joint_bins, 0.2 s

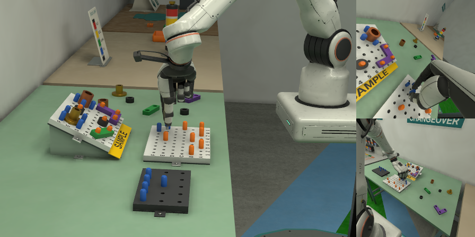R joints -33 29 98 -59 90 107, 555 176 70, -1 0 -100, 7 -100 0, 1, tips 21 50 176, 23 80 178, 9 64 89, -15 61 80, -31 60 72. Torso joints 470. Camera 595 1799 591, -4 -95 -31, -100 3 3

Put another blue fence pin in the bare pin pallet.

128 130 129 129 126 130 0 128 128 128 128 128 128 128 128 128 128 128 128 128 128 128 128
